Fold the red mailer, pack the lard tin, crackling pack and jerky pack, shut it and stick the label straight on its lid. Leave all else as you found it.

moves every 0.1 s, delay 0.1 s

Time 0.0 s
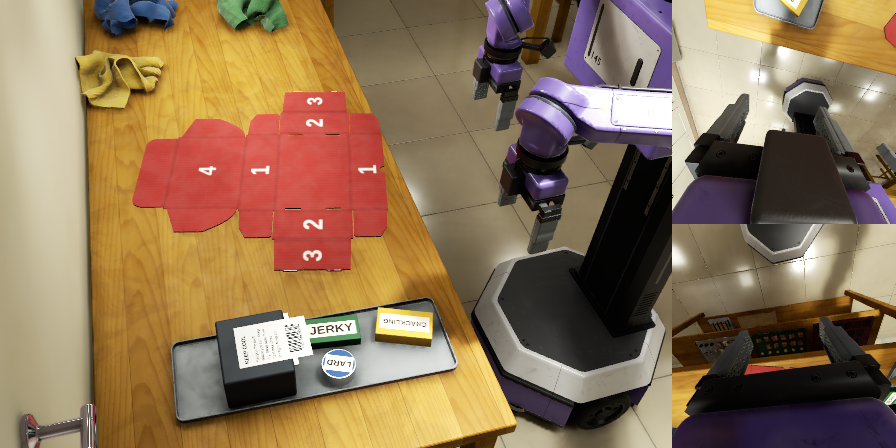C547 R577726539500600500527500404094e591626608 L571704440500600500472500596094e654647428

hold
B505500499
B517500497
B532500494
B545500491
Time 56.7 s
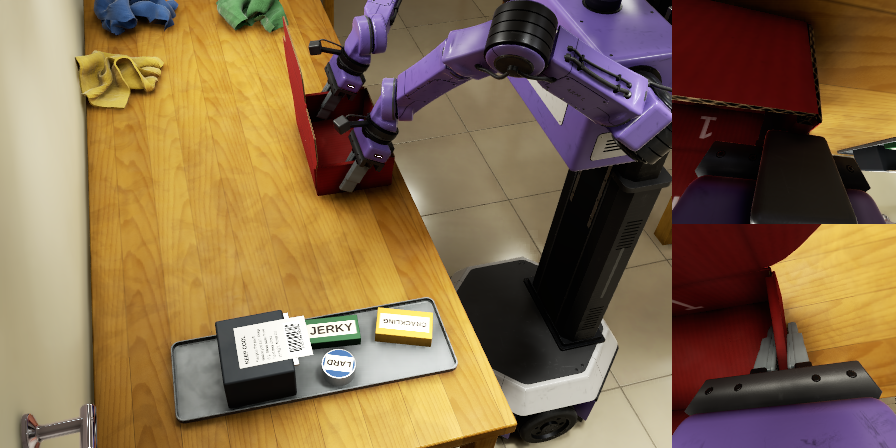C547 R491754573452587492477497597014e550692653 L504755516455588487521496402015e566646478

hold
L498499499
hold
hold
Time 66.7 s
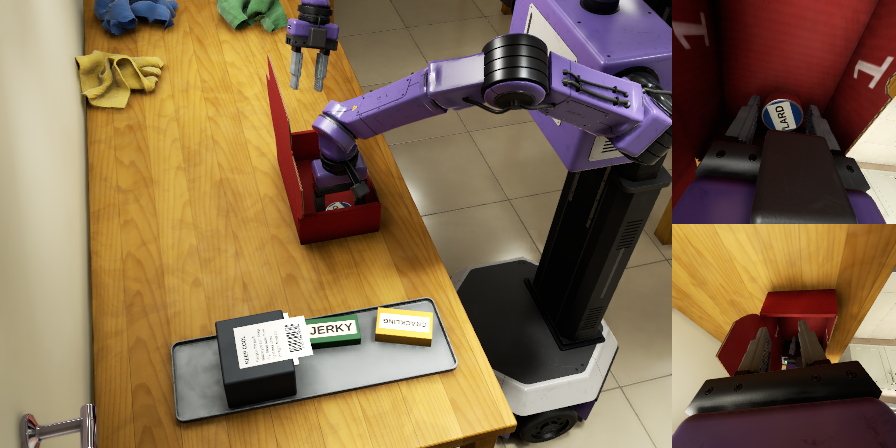C547 R485721552487588454594525522040e541685644 L502755495501600500597499524067e564652466

hold
hold
hold
hold
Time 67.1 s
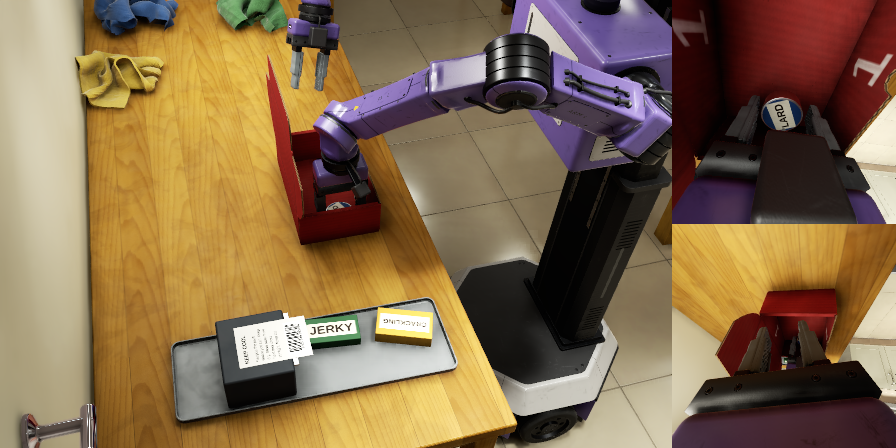C547 R485721552487588454594525522040e541685644 L502755495501600500597499524067e564652466

L500479500
L500459500
L500441498
L503437492500497500500
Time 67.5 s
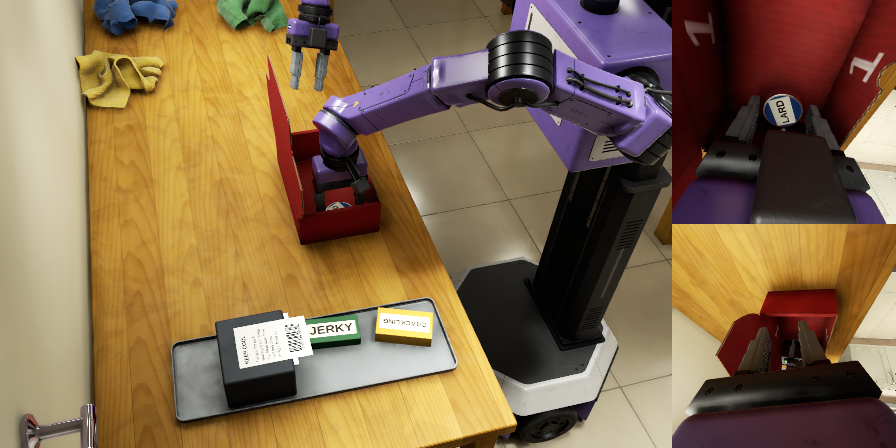C547 R485721552487588454594525522040e541685644 L502748495500600500597500524067e567647466

L509446465500480500500
L517459436501460501500e537468471
L524475412501446501500e541471465
L530487401501440501500
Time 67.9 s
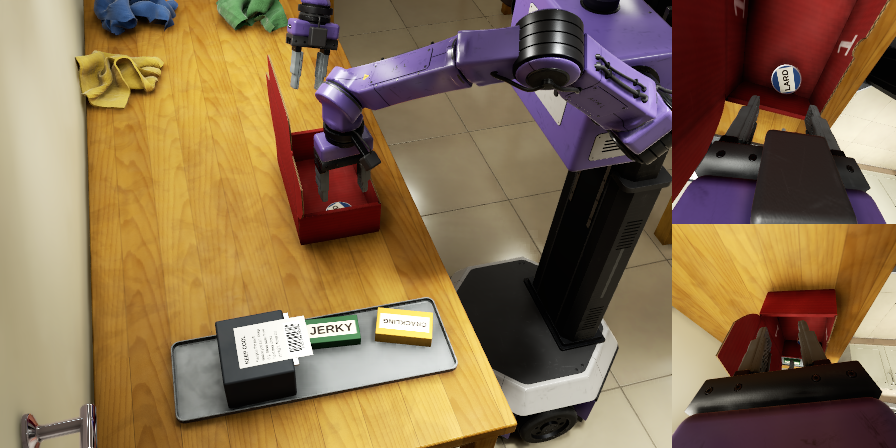C547 R485721552487588454594525522040e541685644 L504733487500600500592500539067e574639462

L537498397501441501500
L542507397501445500500
L546518402501451500500
L547530410501458500500
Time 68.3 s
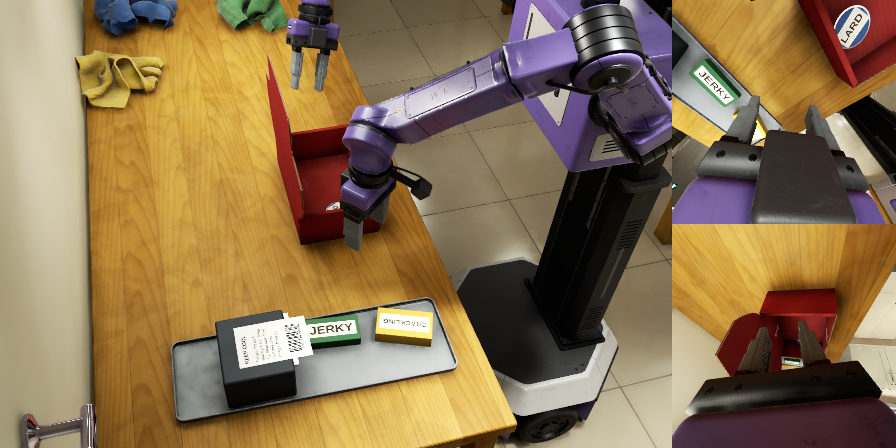C547 R485721552487588454594525522040e541685644 L514730456498600501552500586067e587632451

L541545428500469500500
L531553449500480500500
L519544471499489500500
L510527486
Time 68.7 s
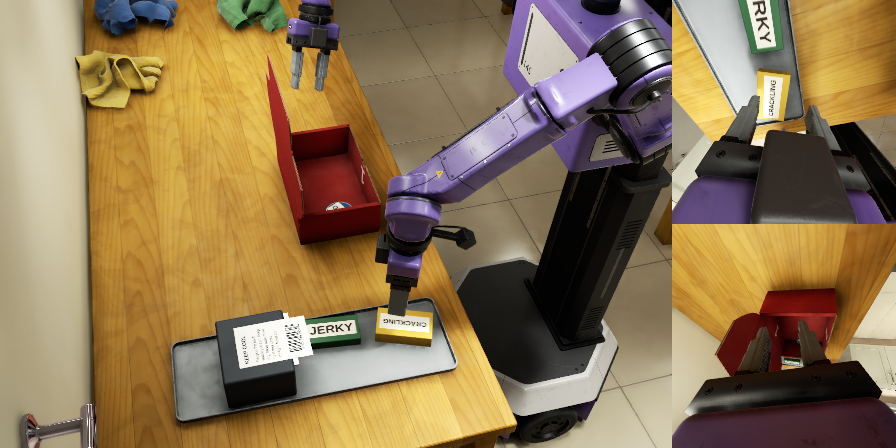C547 R485721551487588454594525522040e541685644 L528744431497600501515499599067e592635442

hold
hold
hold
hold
